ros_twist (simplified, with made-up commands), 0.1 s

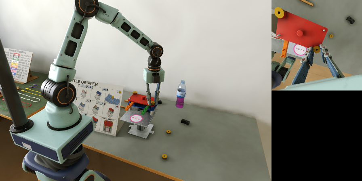R 366 -304 235, 0 -1 -100, 58 -82 0, 24. Base. Camera -457 -562 743, 81 35 -46, 40 -92 0

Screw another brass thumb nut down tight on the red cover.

twist: {linear: {x: 0.008, y: -0.001, z: 0.000}, angular: {x: 0.01, y: -0.04, z: -2.14}}
gripper: {position: 0.015}
cmd_vel: {linear: {x: 0.000, y: 0.000}, angular: {z: 0.00}}
